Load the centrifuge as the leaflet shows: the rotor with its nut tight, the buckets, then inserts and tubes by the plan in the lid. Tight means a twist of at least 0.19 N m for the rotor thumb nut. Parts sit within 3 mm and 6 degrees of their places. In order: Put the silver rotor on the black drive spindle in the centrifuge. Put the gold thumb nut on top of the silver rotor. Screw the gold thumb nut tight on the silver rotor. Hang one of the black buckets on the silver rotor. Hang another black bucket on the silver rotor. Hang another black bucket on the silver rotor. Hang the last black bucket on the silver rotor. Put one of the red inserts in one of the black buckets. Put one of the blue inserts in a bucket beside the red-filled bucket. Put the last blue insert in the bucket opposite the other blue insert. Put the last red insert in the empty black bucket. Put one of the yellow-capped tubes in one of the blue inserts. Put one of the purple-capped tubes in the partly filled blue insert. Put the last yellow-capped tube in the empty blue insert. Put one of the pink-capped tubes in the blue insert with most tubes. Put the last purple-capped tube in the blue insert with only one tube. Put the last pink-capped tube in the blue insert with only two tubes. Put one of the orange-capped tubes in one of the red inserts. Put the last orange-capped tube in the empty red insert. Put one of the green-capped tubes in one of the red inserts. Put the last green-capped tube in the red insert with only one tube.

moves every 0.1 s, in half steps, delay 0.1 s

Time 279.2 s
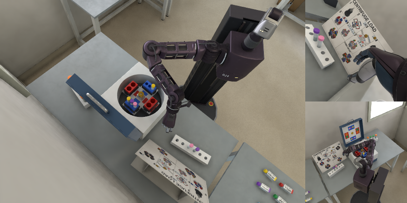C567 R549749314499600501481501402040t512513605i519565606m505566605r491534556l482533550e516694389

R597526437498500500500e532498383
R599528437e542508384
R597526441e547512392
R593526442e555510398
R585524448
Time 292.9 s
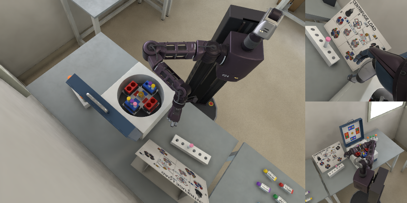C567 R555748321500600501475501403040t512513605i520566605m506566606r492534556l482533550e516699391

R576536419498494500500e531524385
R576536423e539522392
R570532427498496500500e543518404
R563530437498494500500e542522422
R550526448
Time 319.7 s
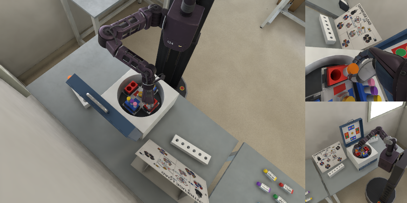C567 R516741347499600502507502400042t513510605i520566606m506565606r491535547l481535543e460685410

R492466506t500498500l501498505
R471466513500502502500r500500502l500500503
R449468520e470482545
R424476530500502500500r500500502l500500501e457490566
R406482538500504500500l501500501e450496584
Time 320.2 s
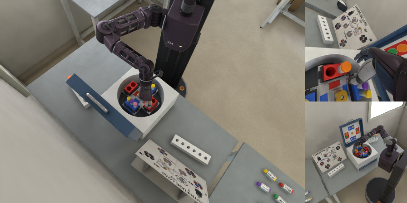C567 R509734350499600501506501400053t513506605i520573605m506572605r491534552l481534548e455682418

R398492541500504500500r500500502e450504594
R394496541500504500500l501500501
R392502541500506500500r500500502
R390506543500506500500
R392510543500506500500
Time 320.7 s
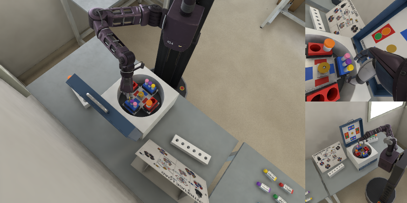C567 R483733360499600501502501400053t513506605i520573605m506572605r491534555l482533549e444685441

R390512543500506500500
R392516543500506500500
R394518543500506500500e495512570
R392522543500508502500
R392522543500508502500
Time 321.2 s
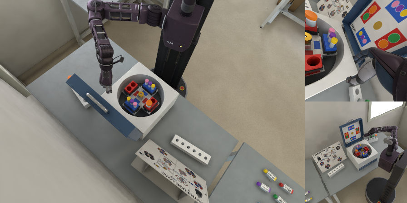C567 R456737370500600501497501400053t513506605i520573605m506572605r491534555l482533550e442689460

R394526545500508500500
R394528543500508500500
R394530543500508502500l500499501
R398532543500508502500
R398534543500508500500
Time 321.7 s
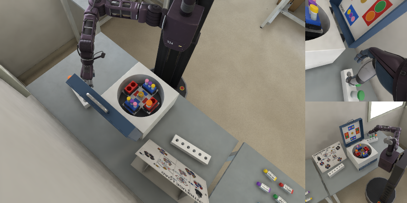C567 R429743381500600500491500400053t513506605i520573605m506572605r491534555l482533550e442693469

R398538541500508500500
R400540541500506502500
R406542540500506502500
R416542536500506502500
R430540531500506502500
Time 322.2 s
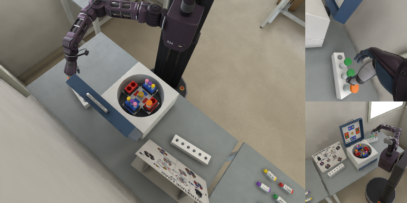C567 R405753391501600500485500401053t513506605i520573605m506572605r491534555l482532550e442696467

R445538523
R461534518500504502500e497508474
R477526511
R490516506
R498510502
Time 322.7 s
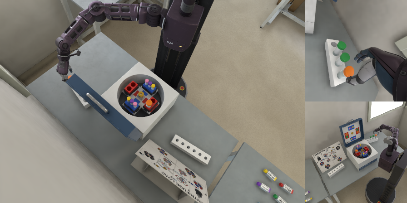C567 R394762395500600500482500402053t513506605i520573605m506572605r491534555l482532550e442698462

hold
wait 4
R504498500
hold
hold
R506512502t500505500i500494500m500495500
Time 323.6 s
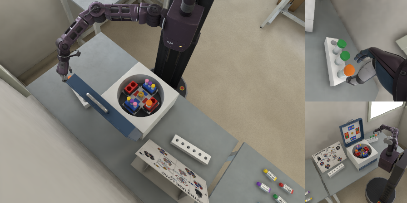C567 R394763395500600500482500402053t513506605i520573605m506572605r491534555l482532550e442699462

R508526502
R508528502i500494500m500495500
R504518500t500504500i500495500m500495500
Rt500504500i500495500m500495500
Rt500504500i500495500m500495500
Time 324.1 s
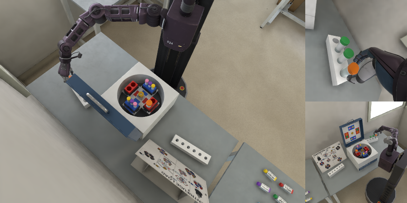C567 R394768396500600500482500402039t513513605i520564605m506564605r491534555l482532550e442700461

Rt500504500i500496500m500495500
Rt499504500i500496500m500495500
Rt499504500i500496500m500494500
Rt500505500i500496500m500494500
Rt500500499i500496501m500500499
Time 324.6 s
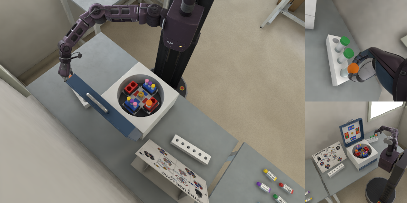C567 R394768396500600500482500402029t512516605i520558605m506558606r491534555l482532550e442700461

Rt500503499i500501500m500498499
Rt501510498i499498499m500495498r500500499l500501499
Rt501517497i499495498m499491498r500500497l501500498
R504494500t501520496i499491498m499490497
R504490500l501500498
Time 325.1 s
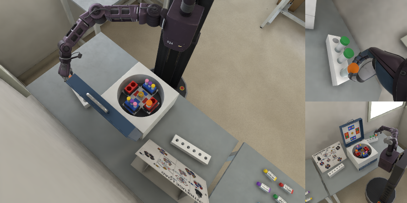C567 R394768396500600500482500402027t513518604i520558605m505558606r491534553l482533549e442700462

R504478500m500489496r500500498l501500498
R502468500t501518495r500500498
R502456500r500500498l500500498
R502450500
R504450502r500500498l500500498
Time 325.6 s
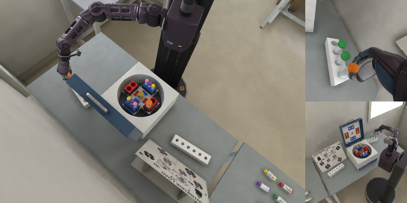C567 R394760396500600500482500402026t513518604i520557605m505558606r492534551l482533546e442698464

R504454500
R502464500
R502474500r500501498l500501499
R504486500
hold
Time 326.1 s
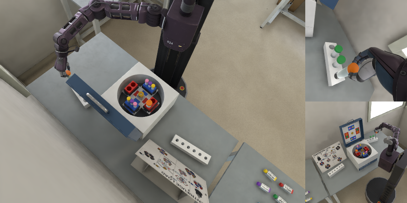C567 R394752396500600500482500402026t513518604i520557605m505558606r492535548l482534544e442696466

hold
Rt500518495r500501499l500501499
hold
R504494500
R508488504500498500500
R520480511500496500500
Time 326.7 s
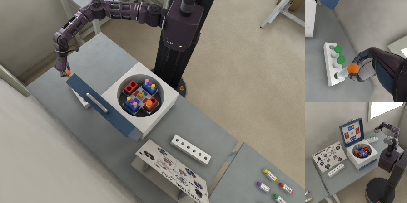C567 R394752396500600500482500402026t512518604i520557605m505558606r492536547l482535543e442696467

R535472518500490500500
R553462523500486500500
R571454525500480500500
R587446520500478500500
R598442513500476500500
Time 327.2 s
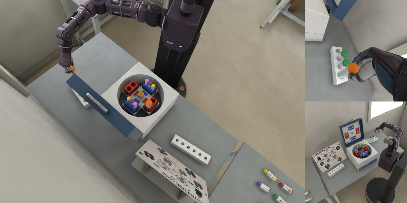C567 R405744401499600500493500400026t512518604i520557605m505558606r492536547l482535543e444695479

R604440503500474498500
R604440493500474498500
R605442483502476498500
R605446475500478498500
R608450469500478498500
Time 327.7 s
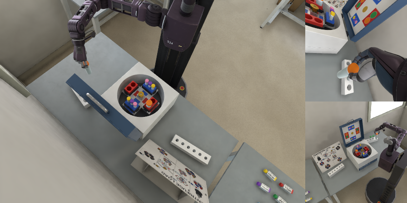C567 R430730400499600500512500401026t512518604i520557605m505558606r492536547l482535543e446694485

R608454467500478498500
R610458463500478500500
R610462461500478500500
R610468459500478498500
R610474459500478498500e491476443
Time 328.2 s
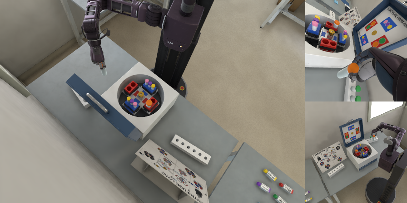C567 R455720392499600500530500405026t512518604i520557605m505558606r492536547l482535543e443692476

R610484461500480498500e493472442
R610490463500480500500e495470436
R606496467500480500500
R593502472500482498500
R579508480498484498500t502518495i499491497r500501500
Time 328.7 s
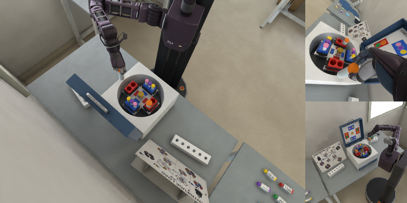C567 R481717383499600500546500411026t512518604i520557605m505558606r492536547l482535543e442685460

R561514487498488498500
R544514492498492500500
R526514497500496500500
R514510499
hold
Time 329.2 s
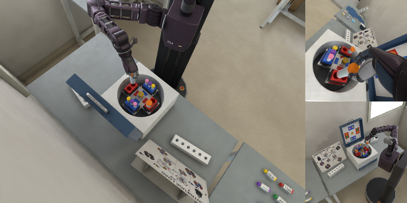C567 R492720380500600499552500415026t512518604i520557605m505557606r492536547l482535543e442685454

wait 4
R502500500
hold
hold
R502502500500498502500
R502504500
R502508500
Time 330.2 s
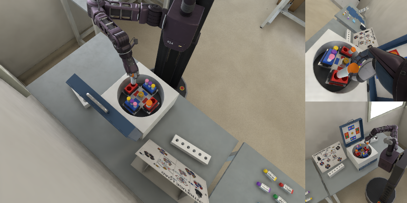C567 R492721380499600499553500415026t512518604i520557605m505557606r492536547l482535543e442685454

R502512500
R502516500
R502518500
R504520500
R504528500
